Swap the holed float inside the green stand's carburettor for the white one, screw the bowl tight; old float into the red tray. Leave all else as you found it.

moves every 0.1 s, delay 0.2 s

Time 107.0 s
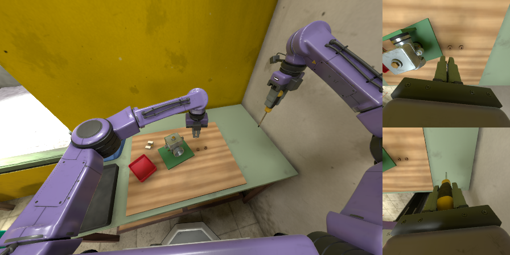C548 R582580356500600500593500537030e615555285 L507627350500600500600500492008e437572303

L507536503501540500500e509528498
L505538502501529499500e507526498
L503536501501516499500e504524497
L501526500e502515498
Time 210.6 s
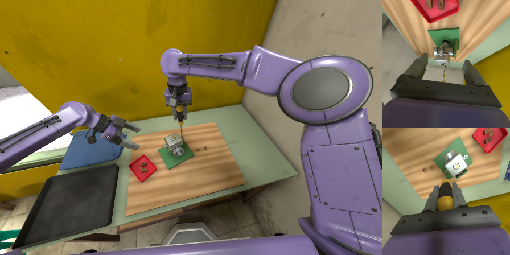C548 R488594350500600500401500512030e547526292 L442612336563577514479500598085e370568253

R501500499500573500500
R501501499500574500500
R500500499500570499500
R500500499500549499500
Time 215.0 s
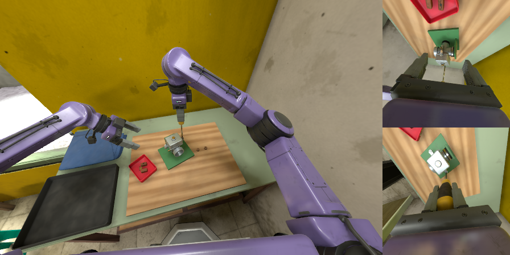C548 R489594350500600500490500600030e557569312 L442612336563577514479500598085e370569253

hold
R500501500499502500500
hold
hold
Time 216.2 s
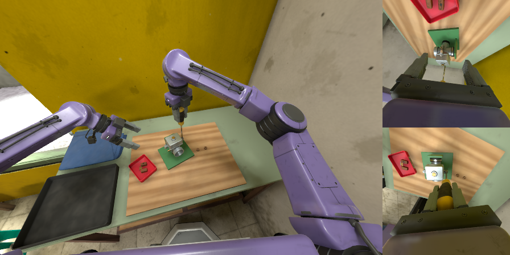C548 R489594350499600500585500552030e561558310 L442612336563577514479500598085e370569253

R499501499499574499500
R499501499499574500500e497477492
R499501499499574500500
R499501500499573500500
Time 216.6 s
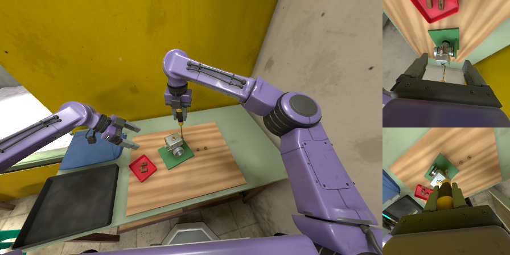C548 R488594350500600501594500466030e560549308 L442612336563577514479500598085e370569253

R499501500499573500500e493478491
R499501500499573500500
R499501500499573500500
R500501500499574500500e490481489
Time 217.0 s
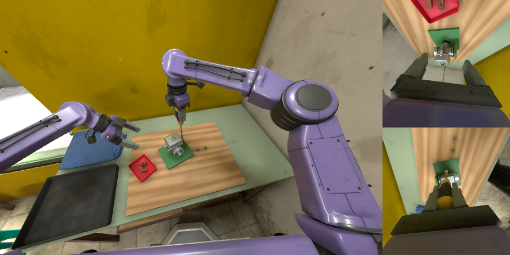C548 R488594350500600501532501405030e559541304 L442612336563577514479500598085e370568253

R500501500499574500500
R500501500499571500500
R500500500500480500500
L500500500
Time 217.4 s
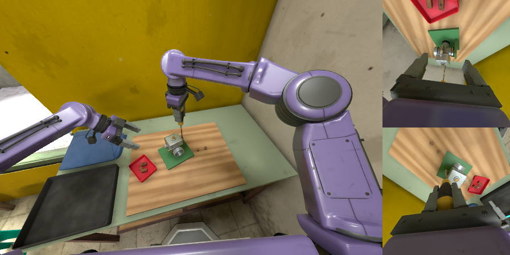C548 R488594350500600501447501415030e555534300 L442612336563577514479500598085e370569253

hold
hold
hold
R500501500500516500500
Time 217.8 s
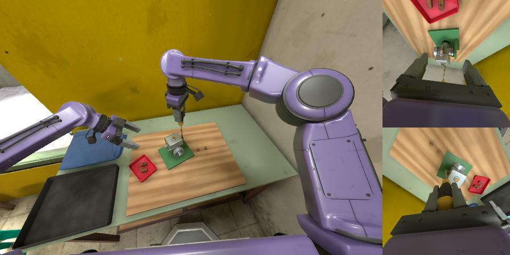C548 R488594350500600500470501405029e556536301 L442612336563577514479500598085e370568253

R500502501500534500500e496494496
R500502501500548500500
R500502501500551500500
R500502501500553500500
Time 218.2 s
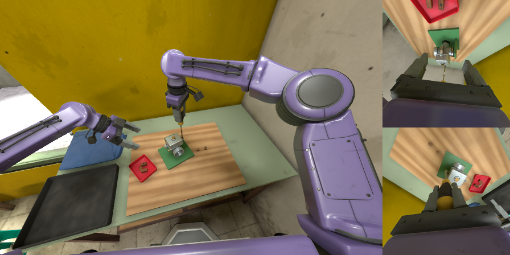C548 R488594350500600500449500414030e555534300 L442612336563577514479500598085e370569254

R500502501500551500500e491490491
R500502501501537500500
hold
hold
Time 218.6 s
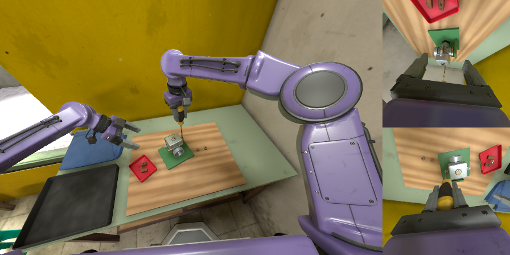C548 R488594351501600500410501457030e552530297 L442612336563577514479500598085e370569254

hold
R501502501500498500500
R501501501500494500500
R501499501500494500500
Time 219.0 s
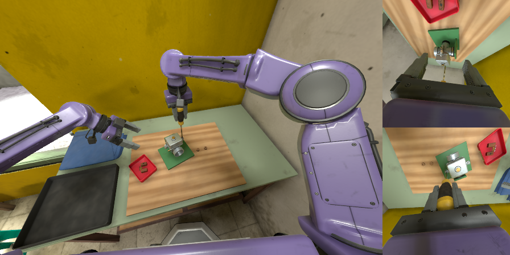C548 R488594351501600501406501465030e552530297 L442612336563577514479500598085e370569254

R501496501500494500500
R501494501500488500500
R501491500501478500500
R500489499501463500500
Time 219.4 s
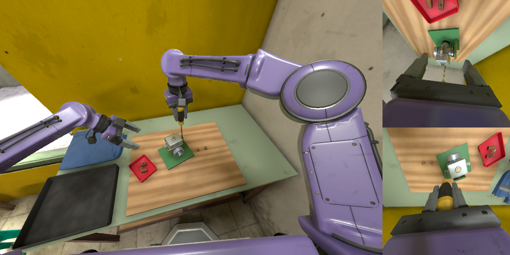C548 R489594351500600500409500459030e553530297 L442612336563577514479500598085e370569253

R499486499500452500500e508509508
R499484500500444499500e507512509
R500484500499442499500e506513509
R499485499500442499500e505512508
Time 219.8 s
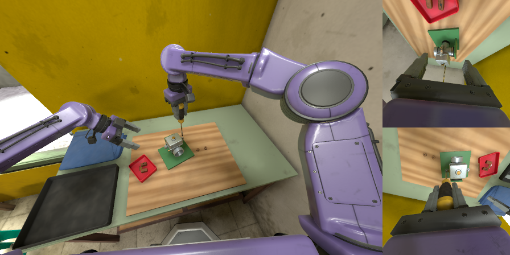C548 R488590351500600501436501423030e555533299 L442612336563577514479500598085e370569253

R498486498500442500500
R495488496500442500500
R493492495499442500500
R490496493500442499500e496515508
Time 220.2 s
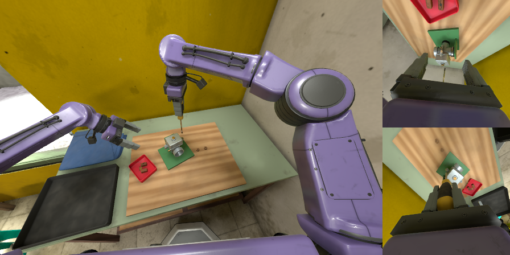C548 R488585350500600501493501400030e556536301 L442612336563577514479500598085e370569253

R488498492500441499500e496517508
R487499491500441500500e495518508
R487499491500442500500e493517507
R487500491500442500500e492517507
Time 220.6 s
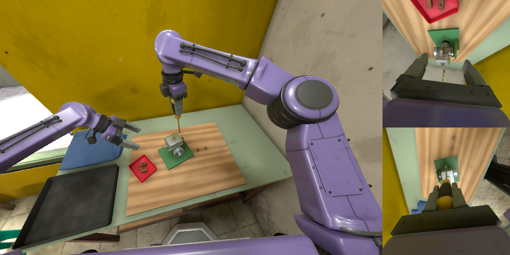C548 R485583348501600501567500426030e555542304 L442612336563577514479500598085e370569253

R487500491500442499500e491517506
R487500491500442499500e491517505
R487500491499442500500e488517505
R487500491499442500500e488518504
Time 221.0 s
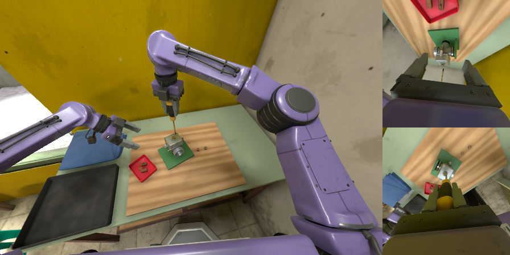C548 R480583345500600501599500488030e551548307 L442612336563577514479500598085e370568253

R487500492500442500500e486518504
R487500492500442500500e487518502
R487500492500442500500e485512501
R487500491500441499500e486507499
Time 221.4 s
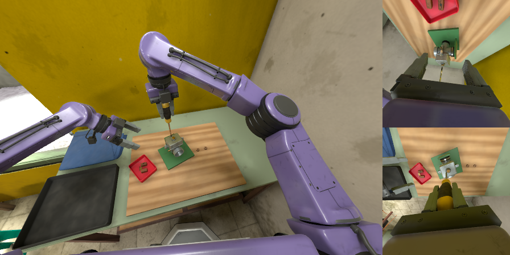C548 R476583342500600500588500548030e548553308 L442612336563577514479500598085e370569253

R487499492500441500500e488503498
R489500493500442500500e491501498
R492499496500445500500
R496500497500462500500
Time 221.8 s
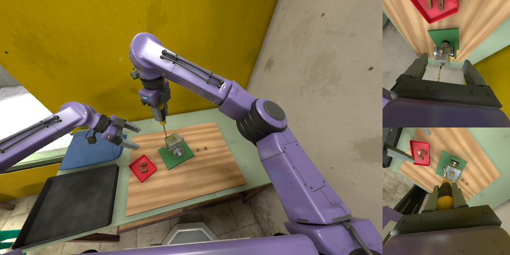C548 R471583339500600501526499596030e543556307 L442612336563577514479500598085e370569253

R498500499500480500500
hold
hold
hold
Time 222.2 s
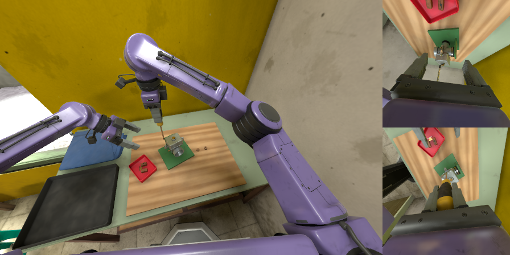C548 R469583338500600501484499599030e541558307 L442612336563577514479500598085e370569253

R501508498500501500500
R501516497
R501524498499501500500
R500524499
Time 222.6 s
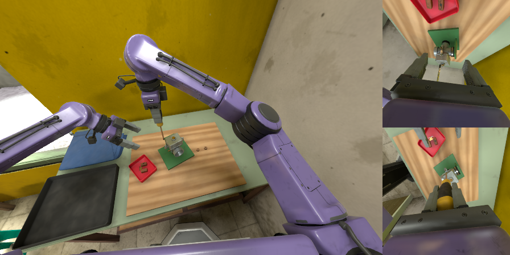C548 R469585338500600501484499599030e542559308 L442612336563577514479500598085e370569253

R500520500
R500513499
R501507500
R501504500
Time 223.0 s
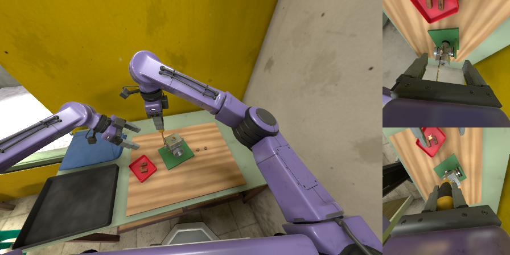C548 R469593338500600500484500599030e543564309 L442612336563577514479500598085e370569253

hold
hold
hold
R500502500500513500500e502500500
R500502500500525500500
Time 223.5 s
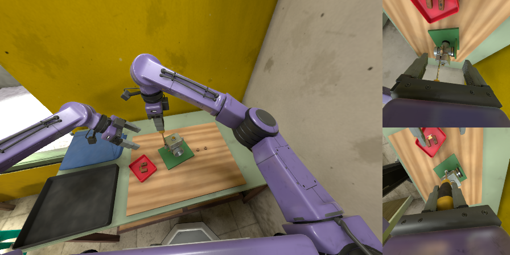C548 R469593338500600500484500599030e544564309 L442612336563577514479500598085e370569254

R500502500500535500500
R500502500500539500500
R499502500500550500500e504485498
R499502499500561500500
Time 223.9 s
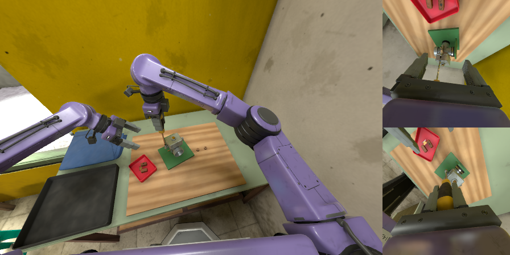C548 R469593338500600500519500598030e545561309 L442612336563577514479500598085e370569254

R499502499500570500500e503479496
R499502500500574500500
R499502500500574500500e501477493
R499502500499575500500
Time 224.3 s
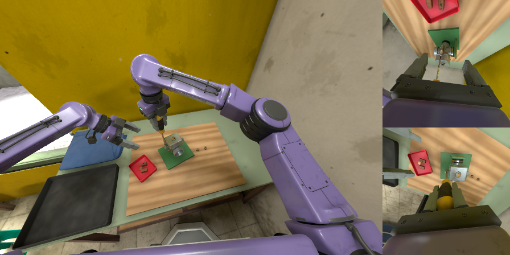C548 R469593337500600500576500565030e546556308 L442612336563577514479500598085e370569254

R499502500499574500500e498477491
R499502501499574500500
R499502500499574500500e495479490
R499502500500574500500
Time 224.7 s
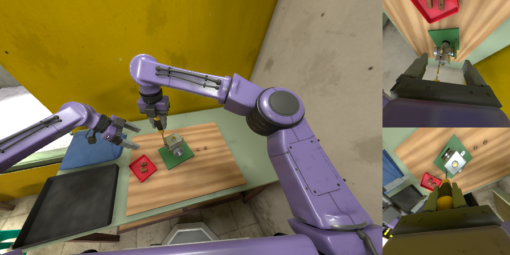C548 R468593337499600500595501470030e546545304 L442612336563577514479500598085e370569254

R499502500500574500500
R499502501499574500500e491481487
R499502501499574500500
R499502501499574500500
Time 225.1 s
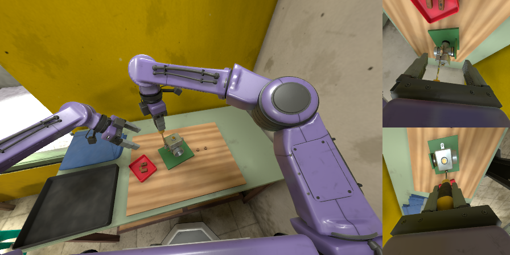C548 R468593338499600501546501411030e544539301 L442612336563577514479500598085e370569254

R499502500500574500500e489483485
R500502500500574500500
R500502500500574500500
R500502501499574501500
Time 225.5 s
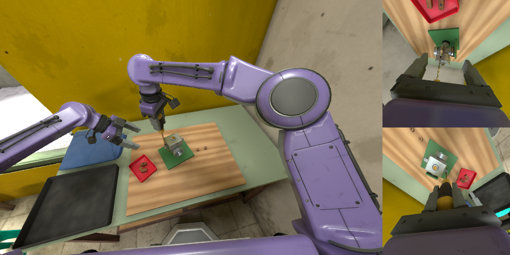C548 R468593338500600501449501414030e540531295 L442612336563577514479500598085e370569254

R500502500499574500500e487488483
R500502500500574500500
R500502500500574500500e491493489
R500502500500573500500e496497494
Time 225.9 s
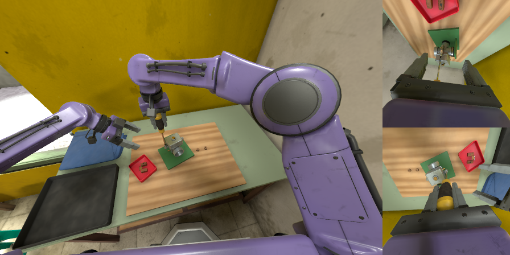C548 R469593338500600500401500486030e535527288 L442612336563577514479500598085e370569254

R500502500500573500500e501500499
R501502500500574501500e503500501
R501502499500574501500e503499501
R500502499501570501500e502498499
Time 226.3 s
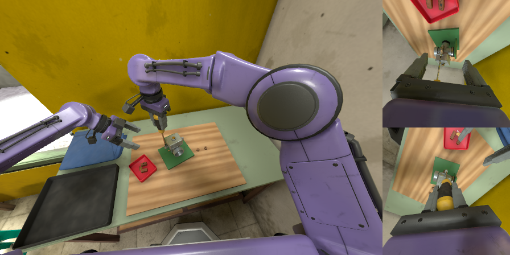C548 R469593338500600500427500568030e534526287 L442612336563577514479500598085e370569254

R500502499500549500500
R499502500500525500500
hold
hold
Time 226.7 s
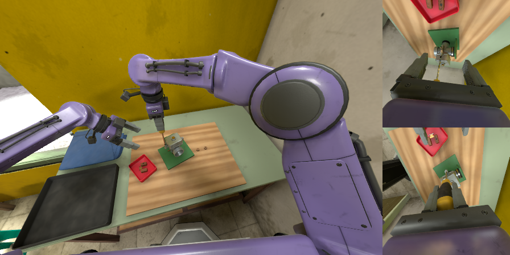C548 R469593338500600500482500598030e535526287 L442612336563577514479500598085e370569254

hold
R500499500501494500500
R500497500500485500500
R500496501500465500500e509504510
R500496501500446500500e512509515
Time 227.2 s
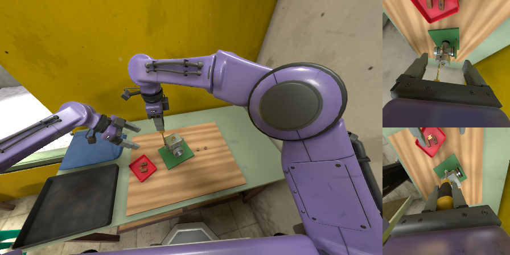C548 R469593338500600500484500599030e534526287 L442612336563577514479500598085e370569254

R499498501500432500500e514512518
R500499500500427500500
R499500501500427500500e512516518
R499500500500427500500
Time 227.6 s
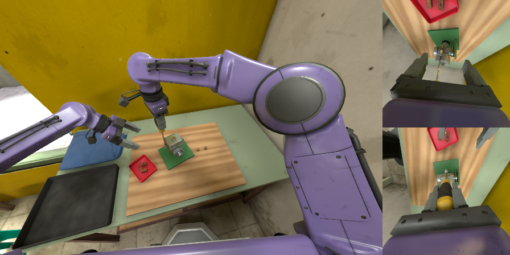C548 R469592338500600500426500567030e539529292 L442612336563577514479500598085e370568253

R499500500500427500500
R499499500500427500500e509519516
R499500499500426500500
R499500499500426500500e507523516
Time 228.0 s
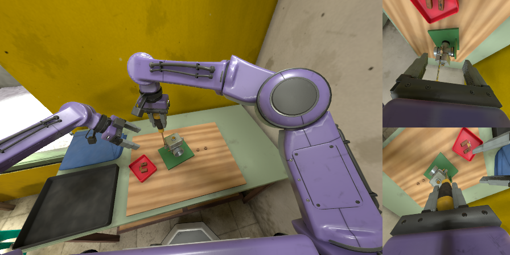C548 R469592338500600500401500484030e542535298 L442612336563577514479500598085e370568253

R500500499500426500500
R500500499500427500500e503523513
R500500499500427500500
R500500499500427500500e502524511
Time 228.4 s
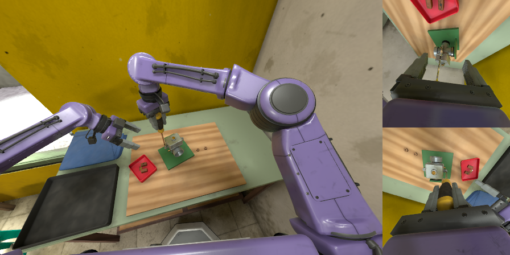C548 R468592338500600500451500413030e545543303 L442612336563577514479500598085e370569253

R500500499500427500500
R500500499501427500500e500525509
R501500499501426500500
R501500499501426500500e499526507
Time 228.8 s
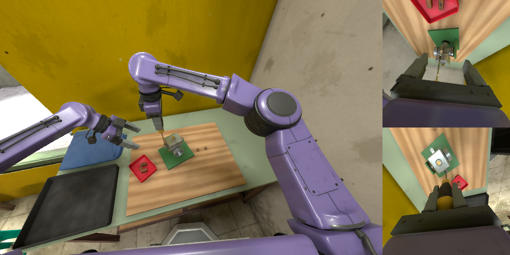C548 R468592338500600500537500407030e545551306 L442612336563577514479500598085e370569253

R501500499500426500500
R501500499500427500500e496526505
R501500499500427500500
R501500500500427500500
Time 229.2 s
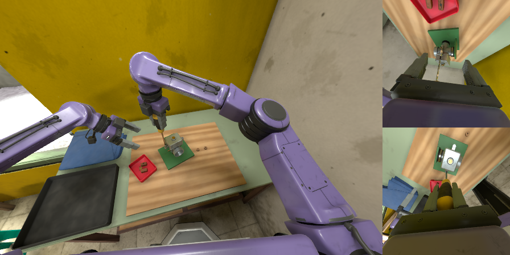C548 R469592337500600500596500471030e545559309 L442612336563577514479500598085e370568253

R501500500500426500500e497510501
R501500500500426500500e500504500
R501499500501426500500e502499500
R501500500501427500500e502500500
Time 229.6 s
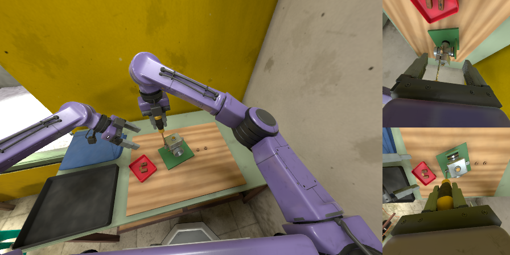C548 R469592337500600500582500557030e543564309 L442612336563577514479500598085e370568253

R501500501500427500500
R500501501500431500500
R500502501500451500500
R500504500
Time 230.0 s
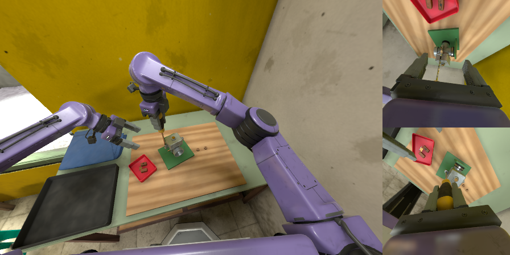C548 R469592338500600500507500600030e543566309 L442611336563577514479500598085e370568253

R500504500500498500500
R500503500500513500500
R500503500500535500500e503492501
R500502500500555500500
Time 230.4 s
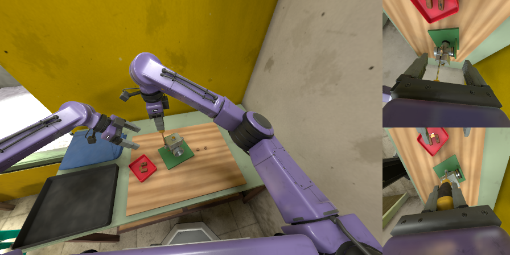C548 R469593338500600500478500597030e542568310 L442611336563577514479500598085e370568254

R500502499500569500500e509479499
R500502499500573500500
R499502500500574500500e504478497
R498502500499574500500
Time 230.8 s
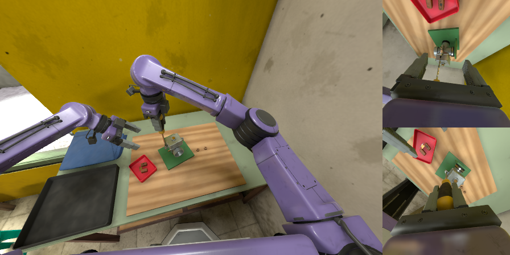C548 R469593338499600500541500591030e545561309 L442612336563577514479500598085e370569254

R499502500499575500500
R499502500500575500500e502476493
R499502500500575500500
R499502500499574500500
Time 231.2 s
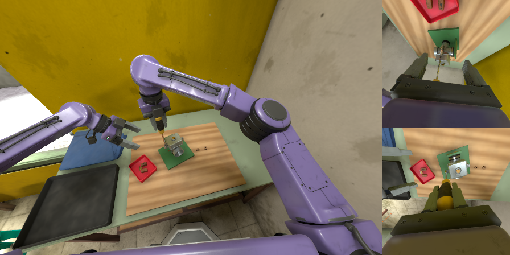C548 R469594337499600500597500525030e546552307 L442612336563577514479500598085e370569254

R499502501499574500500e497477490
R499502501499574500500
R499502501499574500500e494480489
R499502501499574500500
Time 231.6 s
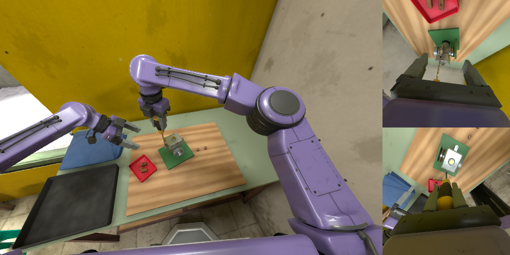C548 R468593337499600500580501440030e545544304 L442612336563577514479500598085e370569254

R499502500500574500500e493481488
R499502500500574500500
R500502500500574500500e492484488
R500502501499574500500
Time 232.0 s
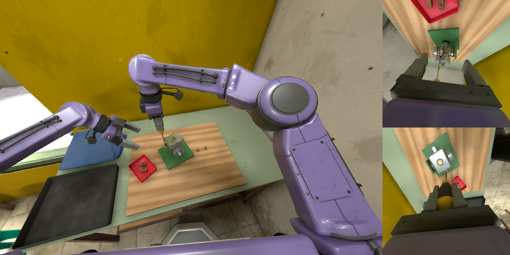C548 R468593338500600500502500400030e543537299 L442612336563577514479500598085e370569254

R500502501499574500500e491487487
R500502501500574500500
R500502500500574500500
R500502500500574500500e489486483
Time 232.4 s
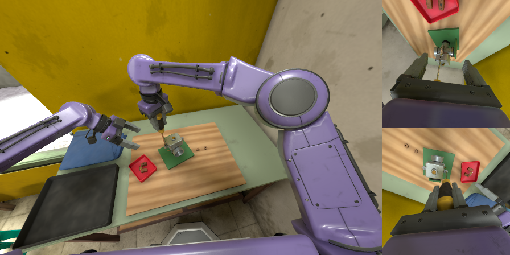C548 R468593338500600500423500436030e540531294 L442612336563577514479500598085e370569253

R500502500500574500500
R500502500500574500500e489490485
R501502499500574500500e493493489
R501502499501574500500e498496494
